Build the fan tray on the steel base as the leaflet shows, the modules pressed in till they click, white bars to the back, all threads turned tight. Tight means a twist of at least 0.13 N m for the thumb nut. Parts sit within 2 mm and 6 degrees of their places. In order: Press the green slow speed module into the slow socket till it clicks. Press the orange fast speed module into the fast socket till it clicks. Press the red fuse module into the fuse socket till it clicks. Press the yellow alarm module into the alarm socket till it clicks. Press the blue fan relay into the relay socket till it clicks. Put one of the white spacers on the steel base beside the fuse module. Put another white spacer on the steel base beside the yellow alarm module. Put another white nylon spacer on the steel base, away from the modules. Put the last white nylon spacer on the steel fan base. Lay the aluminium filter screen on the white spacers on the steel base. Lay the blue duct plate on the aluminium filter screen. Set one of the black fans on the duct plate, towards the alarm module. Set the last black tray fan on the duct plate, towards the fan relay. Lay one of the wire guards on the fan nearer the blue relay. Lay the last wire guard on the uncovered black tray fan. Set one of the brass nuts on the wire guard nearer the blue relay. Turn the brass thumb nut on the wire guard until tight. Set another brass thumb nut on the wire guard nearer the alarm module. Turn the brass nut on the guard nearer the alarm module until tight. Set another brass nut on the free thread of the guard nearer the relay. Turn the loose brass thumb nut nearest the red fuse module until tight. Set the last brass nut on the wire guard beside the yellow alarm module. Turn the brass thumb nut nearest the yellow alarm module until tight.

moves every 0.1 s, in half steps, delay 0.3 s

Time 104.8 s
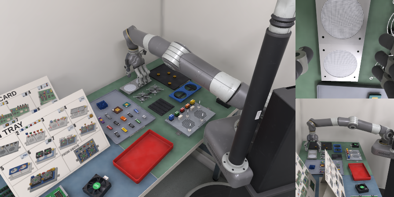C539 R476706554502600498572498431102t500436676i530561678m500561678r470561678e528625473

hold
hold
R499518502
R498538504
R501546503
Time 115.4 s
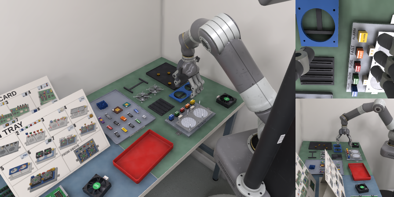C539 R547696513503600498570496429098t500438676i530559678m500559678r470559678e552581427

R497522512
hold
hold
hold
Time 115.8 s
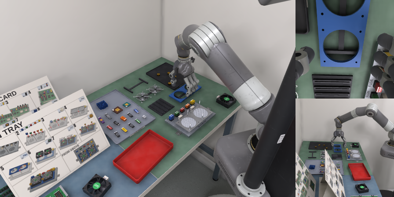C539 R544705526502600497571497429098t500438676i530559678m500559678r470559678e548592439

R499518502
R499536502
R499542502
R500536500t500502500m500499500r500499500
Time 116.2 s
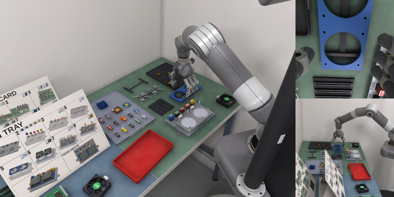C539 R544706526502600498571498429098t500438676i530559678m500559678r470559678e548592440

R503522499t500506500i500498500m500497500r500497500
R504510497t500503500m500498500r500498500
R504502495t500505500i500497500m500497500r500497500
R505500494t500510500i500495500m500495500r500495500
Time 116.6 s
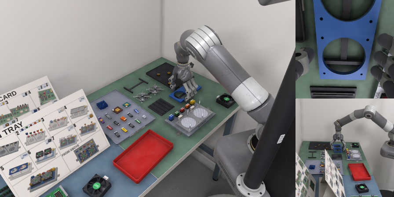C539 R544714527502600498571498429097t500438676i530559678m500559678r470559678e546596442

R504500495t500499500i500499500m500500501r500500501
R504500500i500501500m500502500r500501500
R506500505t500495500m500502500
R510500511t500498500
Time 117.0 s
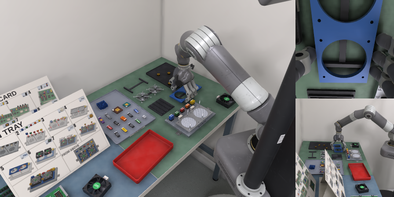C539 R545715526502600498571498429089t500444676i530556678m500555678r470556678e546596442

R511500514
R512500512
R509500509
R505500504
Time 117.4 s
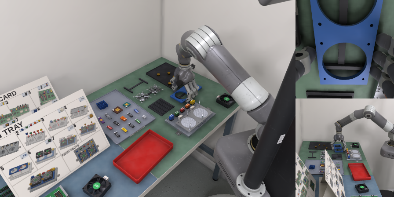C539 R546715527502600498571498429093t500441676i530557678m500557678r470557678e546596443

hold
hold
Rt500505500i500495500m500495500r500495500
R503500499500498500500
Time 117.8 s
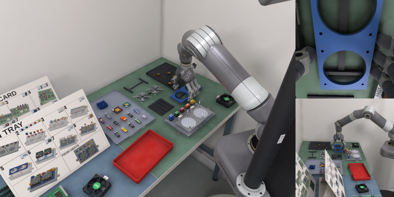C539 R548716529502600498571498429093t500441676i530557678m500557678r470557678e547597445

Ri500495500m500495500r500495500
Rt500498500i500495500m500495500r500500501
Rt500505500i500498500m500498500r500498500
Rt500511500i500496500m500496500r500495500
Rt500517499i500495500m500495500r500492500
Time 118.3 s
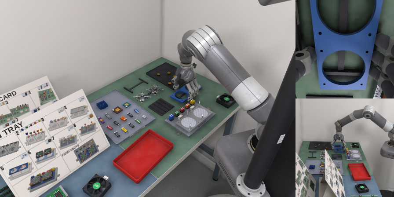C539 R548716529502600498571498430088t500443676i530553678m500554678r470554678e547597445

R500498500t500515499i500494500m500494500
R500492500t500515499i500492500m500492500r500491500
R500482500i500492499r500491499
R501470498
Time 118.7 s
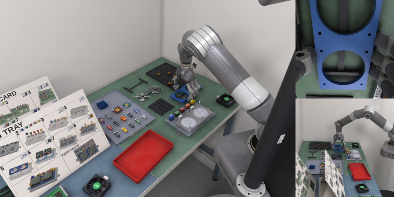C539 R548716529502600498571498430086t500444676i530552678m500553678r470553678e547597445

R501458498
R501444494
R501436483
R503438460
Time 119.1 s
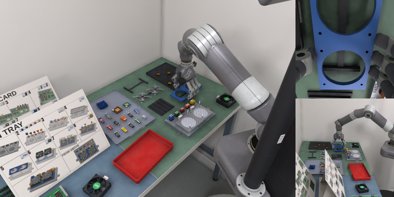C539 R548712529502600498571498430085t500444676i530552678m500553678r470553678e548595443

R504444435
R505456414500502500500
R507466404
R508478398
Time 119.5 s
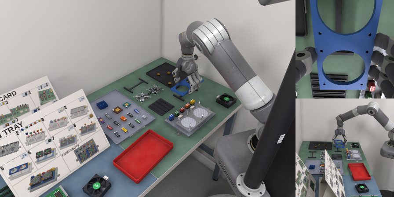C539 R549699524501600499571498430085t500444676i530552678m500553678r470553678e552586436

R507486395
R505494394498502499500
R507502395
R507510400
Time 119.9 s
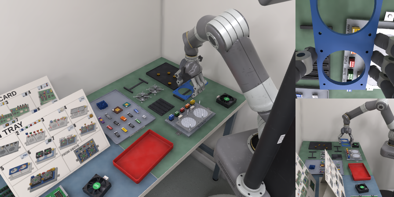C539 R550691507501600499571499429085t500444676i530552678m500553678r470553678e559574418

R505516410
R505522434499502497500
R503526460
R500516482498500499500
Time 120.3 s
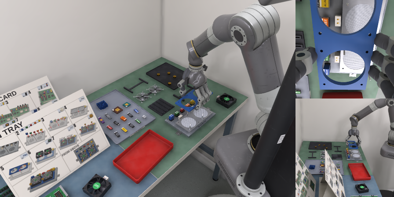C539 R551691483501600499570499429085t500444676i530552678m500553678r470553678e571564403

R500504496
hold
hold
R497508501501502498500
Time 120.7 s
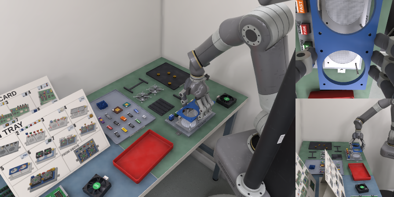C539 R552696470502600499569498428085t500444676i530552678m500553678r470553678e575563399

R496516503
R496516503
R500514500
R503510499
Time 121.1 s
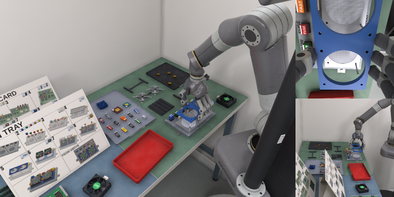C539 R552696470502600499569498428085t500444676i530552678m500553678r470553678e574563399

R500508500
R500506500
R500504500
R500504500
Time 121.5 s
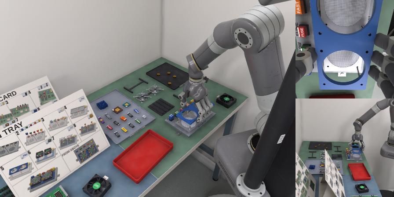C539 R551700470502600499569498428085t500444676i530552678m500553678r470553678e570565400

R500506500
R500506500
R500506500
hold
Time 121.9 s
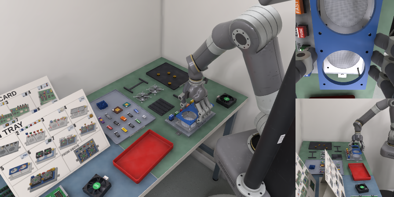C539 R551701470502600499569498428085t500444676i530552678m500553678r470553678e569565401

hold
hold
R500510500
R502522501
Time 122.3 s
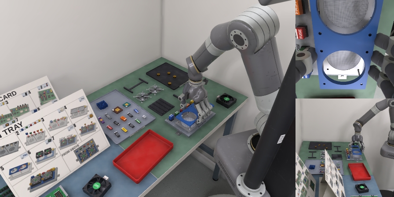C539 R551702470502600499569498427085t500444676i530552678m500553678r470553678e568566401

R502528501
R500530500t500511499i500494500m500494499r500494500
R500526500500500500500t500504500i500498500m500498500r500498500
R500520500t500499500i500501500m500501500r500501500
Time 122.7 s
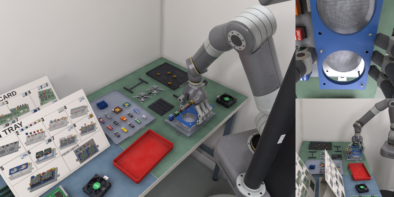C539 R551704470502600499569498428085t500444676i530552678m500553678r470553678e566567402

R500512500t500498500i500502500m500502500r500502500
R500504500500500500500t500497500i500503500m500503500r500503500
Rt500496500i500504500m500504500r500504500
R500494500t500500501i500501500m500501500r500501500
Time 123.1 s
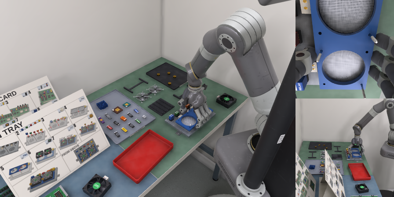C539 R551711470503600499569497427087t500443676i530553678m500553678r470554678e562569405

R502476501t500501500r500499500
R506456505t500502500
R525442518r500499500
R546440533502500501500
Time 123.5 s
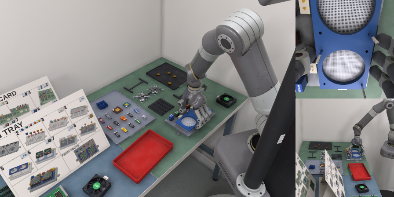C539 R551711470503600499569497427093t500440676i530556678m500557678r470557678e561570405

R567454549501502503500
R583470559501502503500
R588484566502502501500
R588492566504502502500
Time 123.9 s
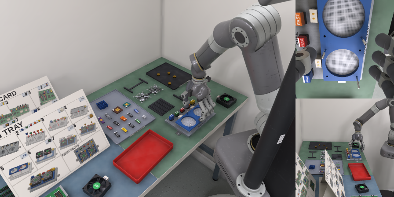C539 R557699474502600500569498427091t500442676i530556678m500556678r470556678e572564403

R590500567504502502500
R590504567504502502500
R588510563
R584516561504502502500
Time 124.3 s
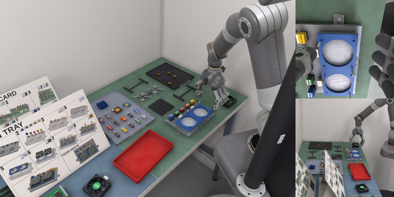C539 R573695486500600500568500426091t500442676i530556678m500556678r470556678e577563411

R576520555
R567524547504502502500
R546526533
R527526522
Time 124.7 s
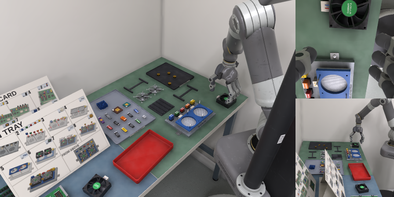C539 R593696501498600502567503426091t500442676i530556678m500556678r470556678e576567426

R511516510
R504504502
hold
R500500500
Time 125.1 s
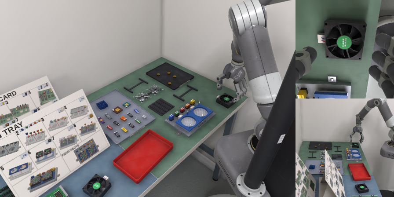C539 R606702510497600504566505425091t500442676i530556678m500556678r470556678e577572438

R500502500
R500516500
R498534499
R497542501
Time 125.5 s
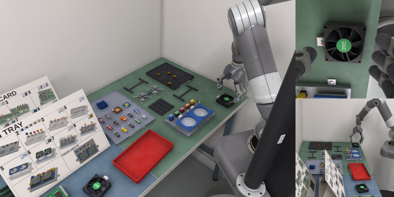C539 R607703511497600504566505425091t500442676i530556678m500556678r470556678e577572438

R499538502499498502500t500502500i500496500m500497500r500497500
R501526498t500504500i500495500m500495500r500495500
R500512500i500495500m500495500r500495500
R500504500t500504500i500495500m500495500r500495500
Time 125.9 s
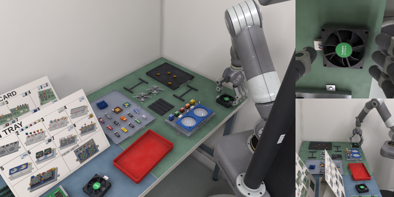C539 R607710511497600504566505425091t500442676i530556678m500556678r470556678e576575442

Rt500504500i500495500m500495500r500495500
Rt500504500i500495500m500495500r500495500
Rt500500499i500495500m500495500r500495500
Rt500499500i500501500m500495500r500495500
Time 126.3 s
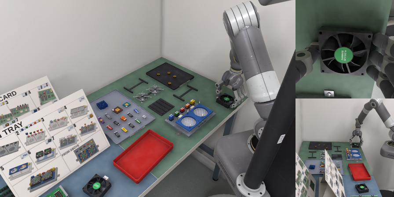C539 R606713511496600504567505426082t500445676i530550678m500551678r470551678e576577445

Rt500507500i500498500m500498500r500498500
Rt500516498i500494499m500496499r500496499
Rt500524497i500489499m500492499r500492499
R500492500t500521497m500490499r500490499
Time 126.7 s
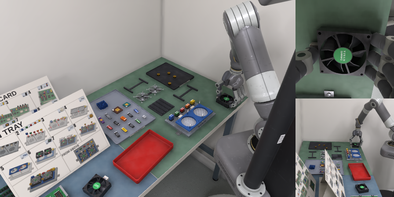C539 R607713511496600504567505426078t500446676i530547678m500547678r470547678e576577445

R501484498t500521497i500487499m500488499r500488499
R497474496
R490466493
R478460485
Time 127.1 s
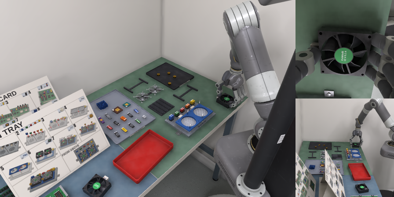C539 R607713511496600504567505426075t500449676i530547678m500547678r470547678e576576445

R465458477
R451456468501498498500
R442458459
R432460453500498500500
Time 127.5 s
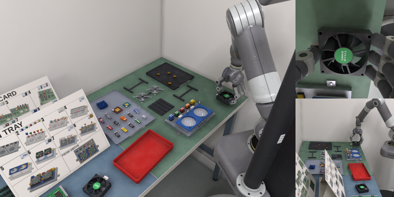C539 R604706509496600504567505426074t500449676i530547678m500546678r470546678e576572438

R426464450
R423468448497498501500
R423474448
R424482449500498500500e535482453
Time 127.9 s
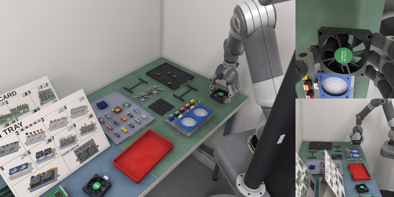C539 R591696501497600505568506427074t500449676i530547678m500546678r470546678e578565422

R427490448500496500500
R444500460
R464514474
R481514489
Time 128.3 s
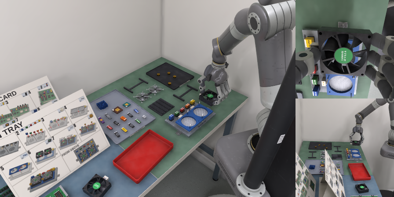C539 R576691490497600504568505427074t500449676i530547678m500546678r470546678e584561409

R495504497
hold
hold
R499510502
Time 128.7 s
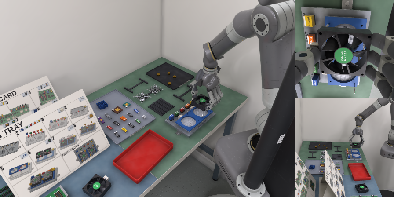C539 R565692483497600504569505428074t500449676i530547678m500546678r470546678e584560406

R499518502498498499500
R499516502
R500510500
R501506498
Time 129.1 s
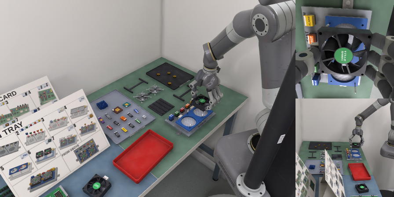C539 R565693483496600504569505428074t500449676i530547678m500546678r470546678e583561406

R500506500
R500506500
R500504500
R500504500
